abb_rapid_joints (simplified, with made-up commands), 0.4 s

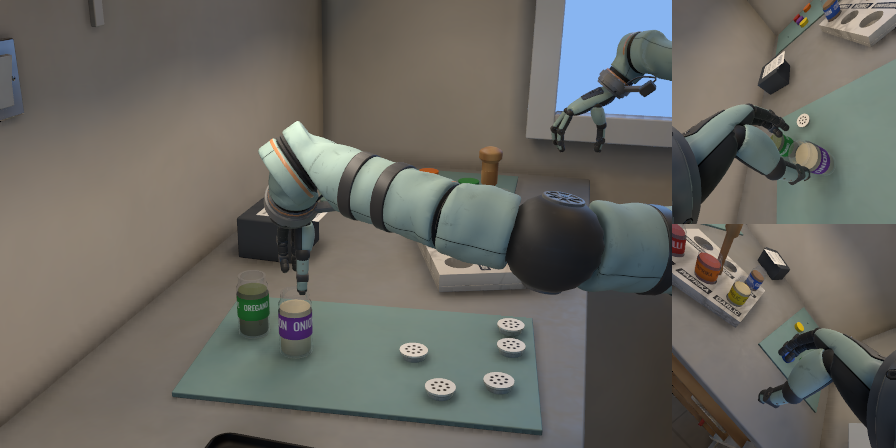R joints 88 70 -51 85 117 -82 22, 631 -239 147, 0 0 -100, 80 61 0, 54, tips 13 6 105, 20 72 105, 5 73 105. L joints 85 87 -64 58 143 -79 -19, 608 504 120, 0 0 -100, -87 49 0, 56, tips 13 -5 105, 20 -74 105, 5 -74 105. Torso joints 158. Base. Camera -95 1113 530, 67 -65 -35, -70 -72 -1
T_ROB_R: MoveAbsJ [88.0,69.7,-50.6,85.3,116.5,-82.1,22.4], v10, fine, tool0;
T_ROB_R: g_MoveTo 54.1;
T_ROB_R: Set_thumb [13.0,5.6,104.9];
T_ROB_R: Set_index [20.3,72.0,105.3];
T_ROB_R: Set_middle [5.4,72.7,105.1];
T_ROB_L: MoveAbsJ [84.6,87.2,-63.9,58.4,142.9,-79.3,-18.5], v10, fine, tool0;
T_ROB_L: g_MoveTo 56.5;
T_ROB_L: Set_thumb [13.0,-4.6,104.8];
T_ROB_L: Set_index [20.3,-73.5,105.5];
T_ROB_L: Set_middle [5.0,-73.8,105.4];
Set_torso [157.5];
Set_base [0.0,0.0,0.0];

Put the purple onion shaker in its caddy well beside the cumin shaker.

T_ROB_R: g_MoveTo 54.7;
T_ROB_R: Set_thumb [13.1,4.7,104.9];
T_ROB_R: Set_index [20.3,72.2,105.3];
T_ROB_R: Set_middle [5.3,72.7,105.0];
T_ROB_L: MoveAbsJ [79.4,87.0,-63.2,60.2,142.3,-73.7,-21.9], v100, fine, tool0;
T_ROB_L: g_MoveTo 56.4;
T_ROB_L: Set_thumb [12.8,-4.8,104.8];
T_ROB_L: Set_index [20.2,-73.7,105.5];
T_ROB_L: Set_middle [4.9,-74.4,105.3];
